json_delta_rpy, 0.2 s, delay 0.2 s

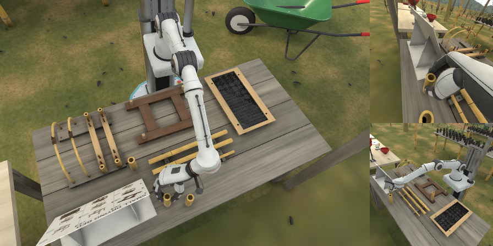R 848 -222 104, 36 -21 -91, -50 -87 0, 25, tips 21 43 176, 34 89 178, 9 89 178, -14 58 86, -30 58 78. Base. Camera 1066 -278 1189, -45 20 -87, 30 95 6

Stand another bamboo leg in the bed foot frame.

{"arm": {"position": {"x": -32.8, "y": 4.7, "z": 17.9}, "rotation": {"roll": 0.3, "pitch": 0.6, "yaw": -0.9}, "grip": 0.07, "ring": {"ring_x": 0.2, "ring_y": 0.5, "ring_z": -2.3}, "little": {"little_x": -0.1, "little_y": 0.7, "little_z": -1.8}}}
